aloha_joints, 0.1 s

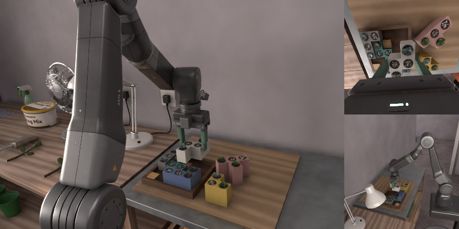R joints -3 32 93 0 55 11, 515 -46 147, 0 0 -100, -14 -99 0, 71. Torso joints 480. Camera -231 -343 567, 84 41 -36, 41 -91 -9
[-0.045, 0.564, 1.627, -0.005, 0.952, 0.188, 0.64, 0.480]

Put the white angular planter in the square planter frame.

[-0.054, 0.569, 1.636, -0.002, 0.937, 0.195, 0.55, 0.480]
